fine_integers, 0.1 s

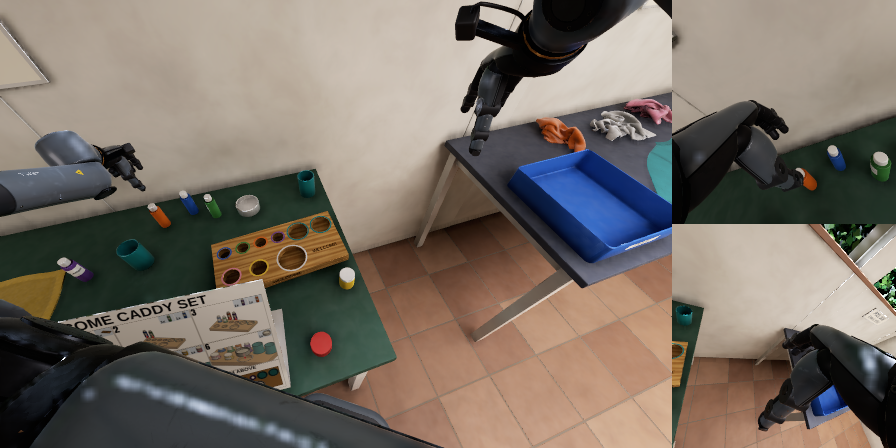R 550 -83 497, 0 0 -100, 100 0 0, 96, tips 17 -13 122, 29 106 123, 6 107 125, -18 107 121. L 507 710 228, 18 -1 -98, -67 -73 -12, 64, tips 17 -7 124, 27 -86 125, 6 -87 125, -13 -40 67. Base. Head 16 52. Camera 122 22 731, 59 17 -79, 28 -96 0
55015,-8346,49717,-22208,-22218,6,9600,1684,-1272,12193,2906,10598,12349,560,10700,12461,-1797,10680,12108,50709,70991,22827,-28562,11274,-2657,6358,1714,-672,12375,2717,-8641,12459,560,-8719,12452,-1312,-4045,6669,0,0,0,2816,9071

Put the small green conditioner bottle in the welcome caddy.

55038,-8394,49703,-22211,-22223,-5,9600,1682,-1267,12195,2905,10593,12350,560,10697,12462,-1797,10676,12109,53087,67948,20089,-28675,11886,-1969,6330,1712,-683,12376,2728,-8656,12460,560,-8737,12455,-1318,-4061,6670,1,0,-5,2818,9069
